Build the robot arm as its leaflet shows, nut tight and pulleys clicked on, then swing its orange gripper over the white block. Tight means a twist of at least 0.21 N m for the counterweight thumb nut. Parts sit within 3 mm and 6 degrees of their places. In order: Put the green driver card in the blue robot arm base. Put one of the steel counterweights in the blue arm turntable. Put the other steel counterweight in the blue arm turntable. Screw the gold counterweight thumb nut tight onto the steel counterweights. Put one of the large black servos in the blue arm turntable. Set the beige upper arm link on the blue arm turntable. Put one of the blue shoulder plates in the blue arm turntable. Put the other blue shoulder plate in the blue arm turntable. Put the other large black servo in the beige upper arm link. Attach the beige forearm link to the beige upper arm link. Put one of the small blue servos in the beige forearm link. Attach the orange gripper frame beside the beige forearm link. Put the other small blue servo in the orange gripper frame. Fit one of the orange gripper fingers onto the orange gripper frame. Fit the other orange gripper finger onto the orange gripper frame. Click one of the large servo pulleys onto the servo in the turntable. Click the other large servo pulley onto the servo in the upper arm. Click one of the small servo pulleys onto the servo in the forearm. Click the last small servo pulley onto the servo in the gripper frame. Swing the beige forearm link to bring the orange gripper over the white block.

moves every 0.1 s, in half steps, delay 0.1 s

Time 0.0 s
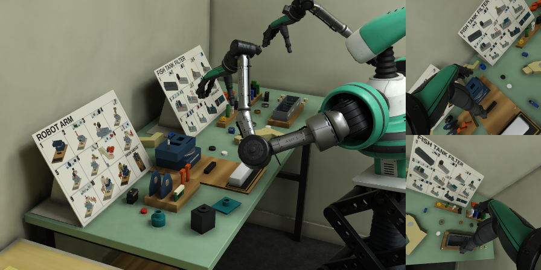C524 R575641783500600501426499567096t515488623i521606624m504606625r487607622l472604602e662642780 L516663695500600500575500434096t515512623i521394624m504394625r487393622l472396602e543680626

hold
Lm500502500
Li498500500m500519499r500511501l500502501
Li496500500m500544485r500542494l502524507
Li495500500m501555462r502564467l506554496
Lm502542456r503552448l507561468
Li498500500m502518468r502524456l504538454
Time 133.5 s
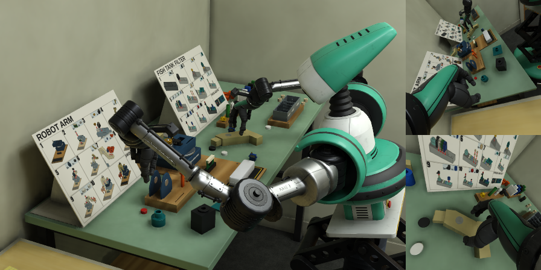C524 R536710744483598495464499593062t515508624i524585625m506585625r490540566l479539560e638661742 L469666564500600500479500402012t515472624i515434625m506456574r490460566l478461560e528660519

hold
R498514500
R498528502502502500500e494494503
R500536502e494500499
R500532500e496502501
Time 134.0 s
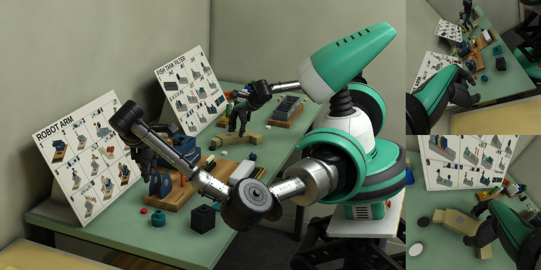C524 R536713744484599495465499593062t515508624i524585625m506585625r490540566l479539560e637661742 L469666564500600500479500402012t515472624i515434625m506456574r490460566l478461560e528660519

R502528498
R500518500
R500508500
hold
hold
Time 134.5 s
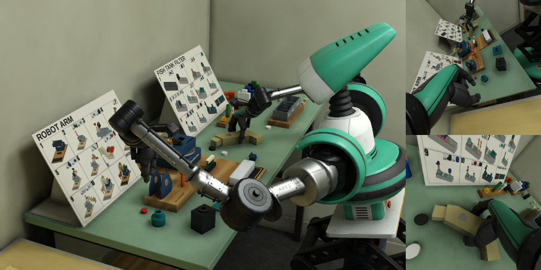C524 R536719744483598496465498594062t515508624i524585625m506585625r490540566l479539560e636661742 L469666564500600500479500402012t515472624i515434625m506456574r490460566l478461560e527660519

Rt500504500i500497500m500497500
Rt500506500i500495500m500495500
Ri500495500m500495500
Rt500505500i500495500m500495500
Rt500504500i500495500m500495500
Rt500504500i500495500m500495500
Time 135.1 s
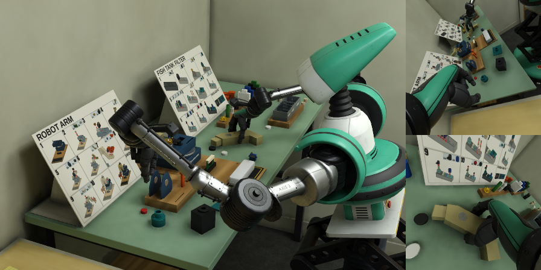C524 R536719744483598496465498594051t515514624i524580625m506580626r490540566l479539560e636661742 L469666565500600500479500402012t515472624i515434625m506456574r490460566l478461560e527660519

Rt500499500i500500501m500498500
Rt500509500i499496500m500496499r500500499l500500499
Rt501519497i499492498m500492497r500500497l500500497
Rt502527494i499487497m500488496
Rr500500497l501500497
Rt502526494i499486498m500486497r500500497l501501497
hold
Rr500500497l500500498
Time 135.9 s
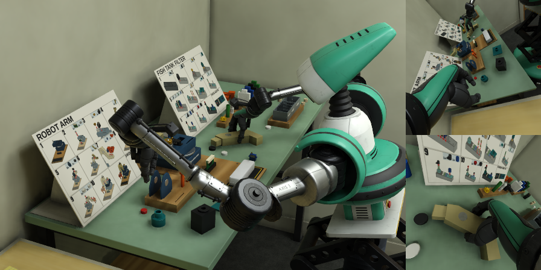C524 R536719744483598496465498594044t515517624i524576625m506577625r490540562l479539556e636661742 L469666565500600500479500402012t515472624i515434625m506456574r490460566l478461560e527660519

Rr500501497l500500498
hold
R500484498502498500500r500501498l500501498
R498458498504496501500
R491430493512490502500
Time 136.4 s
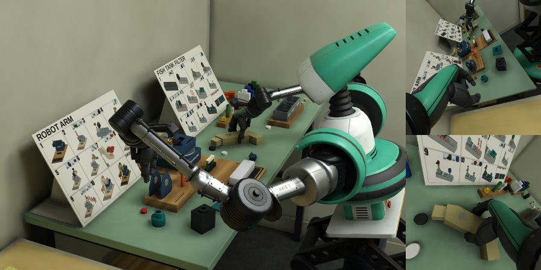C524 R536719744483599496465498593044t515517624i524576625m507576625r490541558l479540553e636661742 L469666565500600500479500402012t515472624i515434625m506456574r490460566l478461560e527660519

R482412481520484503500r499501499l500501499
R473414472526478503500
R470428470530474504500
R472446470532474504500t502527494r500502499
R473456472531474506500
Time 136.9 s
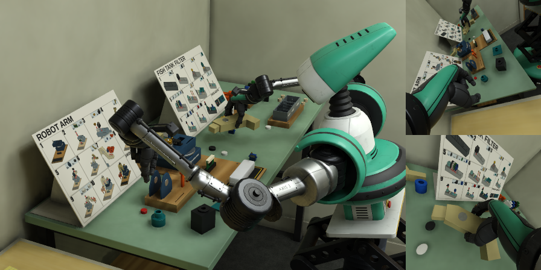C524 R531700740480598510452481586044t515517624i524576625m507576625r490542557l478542551e634659742 L469666564500600500479500402012t515472624i515434625m506456574r490460566l478461560e527660519

R475462474531474506500
R477466475530474504500
R479472475530474504500
R481474477530474504500e496494499
R481478479531474506500e502492500
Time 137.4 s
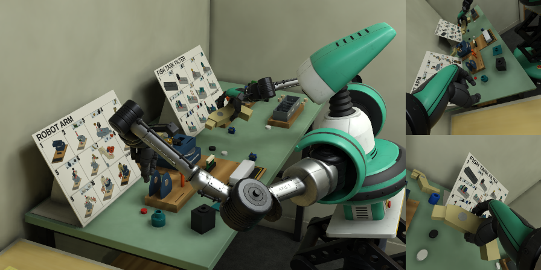C524 R525690734472591531436458565044t515517624i524576625m507576625r490543556l478542551e631657743 L469666565500600500479500402012t515472624i515434625m506456574r490460566l478461560e527660519

R483478479531474506500e502498498
R483480479532474504500
R483480479530474504500
R483482479530474504500
R482484481529474506500
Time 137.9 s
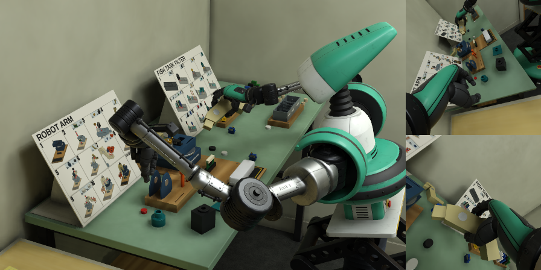C524 R520685729460579547427442535044t515517624i524576625m507576625r490543556l478542551e631657743 L469666565500600500479500402012t515472624i515434625m506456574r490460566l478461560e528660519

R484484482531474506500
R484484482532474504500
R483484479532474504500
R480484481530474504500
R480484481530472504500
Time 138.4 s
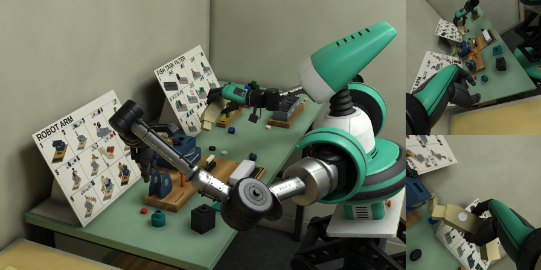C524 R515680725445563556425434501044t515517624i524576625m507576625r490543556l478542551e633659742 L469666565500600500479500402012t515472624i515434625m506456574r490460566l478461560e528660519

R482484481530472504500
R483486479529474506500
R481486479529474506500
R477484479531474506500
R475482478532474504500
